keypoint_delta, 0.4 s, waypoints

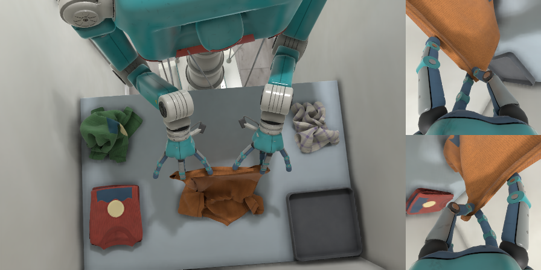R -55 923 13, 5 65 -76, 6 -76 -64, 0, tips 0 -5 121, 76 0 122, 0 9 123, -75 0 122. L 167 922 29, -6 65 -76, -3 76 65, 0, tips 0 5 125, 76 0 122, 0 -6 128, -75 0 122. Base. Camera 1932, 0 99 13, 100 0 0

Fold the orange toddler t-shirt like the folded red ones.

R497534537498518520499521517t500528474i500500499m500460456r500500500 L493533538508521521508518511t500463465i500500500m500555439r500500500
